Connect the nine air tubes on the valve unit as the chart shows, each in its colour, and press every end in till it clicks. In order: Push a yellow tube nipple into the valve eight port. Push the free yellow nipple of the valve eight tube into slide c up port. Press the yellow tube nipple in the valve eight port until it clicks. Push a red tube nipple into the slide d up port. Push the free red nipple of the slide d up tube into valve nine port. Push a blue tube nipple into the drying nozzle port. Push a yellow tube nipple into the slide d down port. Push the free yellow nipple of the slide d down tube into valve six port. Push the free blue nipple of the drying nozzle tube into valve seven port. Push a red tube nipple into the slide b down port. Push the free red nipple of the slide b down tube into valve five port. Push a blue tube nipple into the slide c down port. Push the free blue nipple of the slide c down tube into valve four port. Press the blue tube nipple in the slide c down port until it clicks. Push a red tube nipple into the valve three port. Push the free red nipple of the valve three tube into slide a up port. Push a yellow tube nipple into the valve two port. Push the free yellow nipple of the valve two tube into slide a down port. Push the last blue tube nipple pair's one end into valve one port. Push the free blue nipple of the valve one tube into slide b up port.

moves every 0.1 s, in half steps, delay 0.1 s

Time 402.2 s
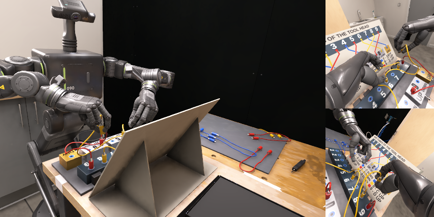C519 R459567389542590511591458494006t516535623i523554624m507557625r490543556l478542551e341549374 L480571412463586465461519590026t515474625i524433626m506432625r490460566l479461559e509549527

R462506538528500528500t499507498i500499499m499494497 L486490514482492470500e502510516
R462508538530502528500i500498499 L484492514482492470500
R462512538530502528500 L484492514482494468500
R462522538530502526500 L484490514482494468500
R464534538528502526500 L486494514482492470500
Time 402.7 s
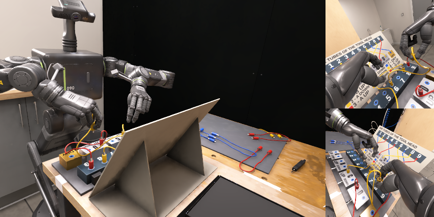C519 R449570399521591535597484484006t516535624i523554624m506557625r490543556l478542551e339547374 L478567415489586450464544582026t515474625i524433626m506432625r490460566l479461560e509550530

R474554528520500518500 L486494512484494474500
R486568516510500510500 L490494510486494478500
R494566506504500504500e492516504 L492494508488496482500
R498550504e496508502 L492496506492496486500
R500526502 L494498506496498492500
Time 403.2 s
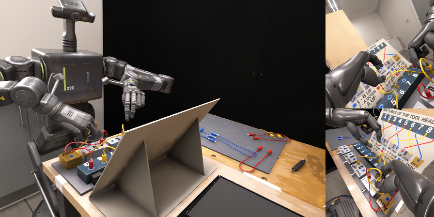C519 R443583406509587549598500482006t516535624i523554624m506557625r490543556l478542551e337550375 L476566417510578438472562573026t515474625i524433626m506432625r490460566l479461560e508557530

R500510502 L498498504498500496500
hold
hold
hold
R498502504494502496500
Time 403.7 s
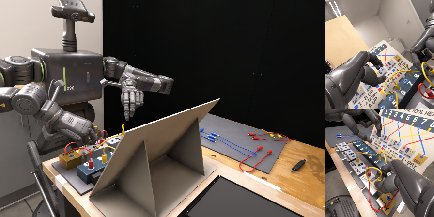C519 R443587405509587549598499482006t516535624i523554624m506557625r490543556l478542551e337551375 L475566417514576437474564572026t515474625i524433626m506432625r490460566l479461560e507558530

R496506508488504494500
R496510510484506492500
R498510512486506490500
R498510508
R498510504496502498500
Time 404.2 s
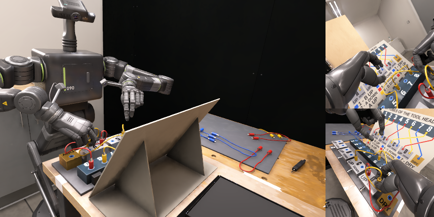C519 R443590406516590539597492479006t516535624i523554624m506557625r490543556l478542551e335551375 L475566417514576437474564572026t515474625i524433626m506432625r490460566l479461560e507558530

R500510502
R500510502
hold
Rt498508498
Rt498510497
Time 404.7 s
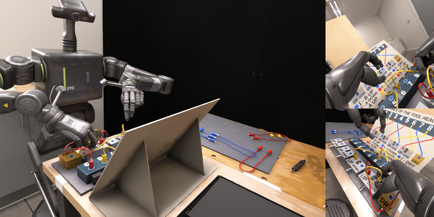C519 R443592406517591538597491478006t516535624i523554624m506557624r490543556l478542551e334552376 L475566417514576437474564572026t515474625i524433626m506432625r490460566l479461560e507558530

Rt498511496i499497499m500493497
hold
R498504502t499517493i498493497m499489495
R498508502t500521492i498492497m499488494
R498510502502500504500t500521492i498492497m499487494
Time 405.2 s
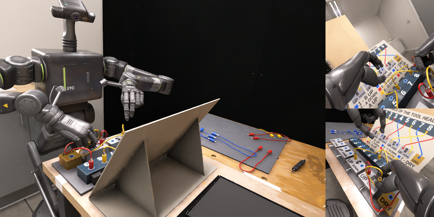C519 R443592406517591538597491478004t516537623i523553624m506558624r490543556l478542551e334552376 L475566417514576437474564572026t515474625i524433626m506432625r490460566l479461560e507558530

R502512502502500510500
R504512504498500512500t499519492m500486494
R502512510488500510500
R498514512484500500500
R492516510486498488500
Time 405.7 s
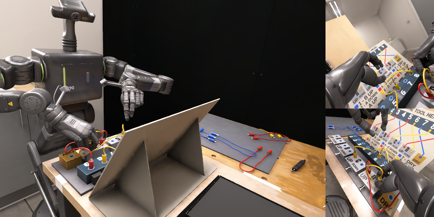C519 R443593407512593534598495478003t517537623i522553624m507558624r490543556l478542551e337552375 L475566417514576437474564572026t515474625i524433626m506432625r490460566l479461560e507558530

R486516506498498482500
R486516500510498482500t497519492m499488495
R490514496520498488500
R494512492524500498500
R500512494522500512500t501520492i499491496m498487495
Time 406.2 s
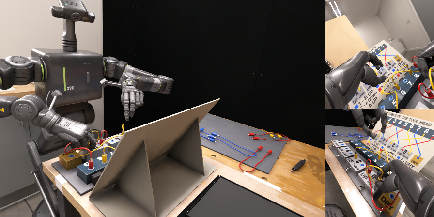C519 R442594406525589538596482479003t517538623i522553624m507559625r490543556l478542551e330552377 L475566417514576437474564572026t515474625i524433626m506432625r490460566l479461560e507558530

R506510496514500522500
R508510500504498526500
R508510504492500524500 L500500500
R504510506484500514500
R498510508482500500500
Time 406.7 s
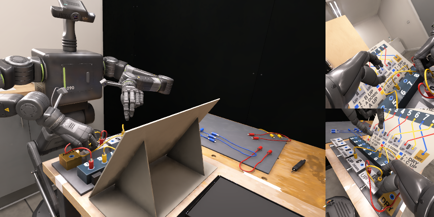C519 R443594406511590542598498478002t517537623i523552624m506557624r490543556l478542551e336553375 L475566417514576437474564572026t515474625i524433626m506432625r490460566l479461560e507558530

R494512506488500492500e486494502
R492514502500500490500
R494514500506500494500
hold
hold
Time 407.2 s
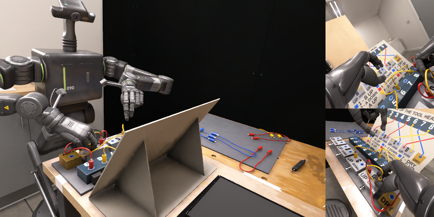C519 R443594407518591538597490479002t518538623i523552624m506557624r490543556l478542551e334551375 L475566417514576437474564572026t515474625i524433626m506432625r490460566l479461560e507558530

hold
R496508502t500518493i498494498m500490496r500500501l500500501
R496504502t498506497i500503500m500498499r500499504l501498502
R498502502502500502500t497493500i501512501m500507500r500498508l501498505
R498500502t497488501i501514501m500510501r500499506l501498507
R498498502t497487502i500513501m501510501r500499503l500499506
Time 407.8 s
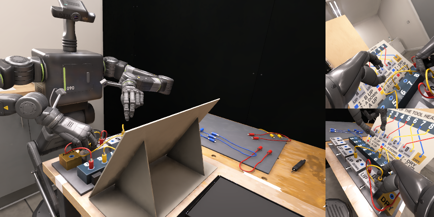C519 R443594407517591538597491479006t518537623i523556624m506560624r490541560l479540553e334551376 L475566417514576437474564572026t515474625i524433626m506432625r490460566l479461560e507558530

R498494502t497488502i500506501m501507501r500500502 L502496506500498502500
R498482500t497490501m500501500r500500502 L516490520506494504500
R496466496t497492501r500500502 L532482536514488508500e510460524
R496442494t499498500i500499500 L547472549520482512500e512444534
R496426494t501503500r500499501 L553470557524480516500e508442538
